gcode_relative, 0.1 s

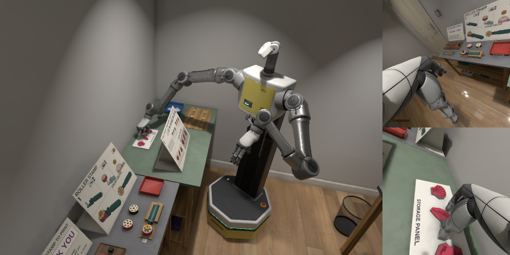R 532 -645 16, 0 9 -100, 100 6 0, 15, tips 16 28 122, 18 71 124, 7 47 73, -11 44 65. L 524 205 395, 0 0 -100, -100 0 0, 104, tips 9 10 133, 25 -112 135, 6 -113 135, -11 -113 131. Base. Camera 1472 722 1273, -60 -56 -57, -72 69 8

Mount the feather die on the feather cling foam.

T1 G91 G1 X-0.3 Y0.8 Z2.3 A0.0 B0.0 C0.0 S19.8
T1 M100 (thumb) -1.1 -2.3 -0.1
T1 M100 (index) -1.0 4.6 0.0
T1 M100 (middle) 0.0 0.0 2.9
T1 M100 (ring) 0.0 -1.0 2.9
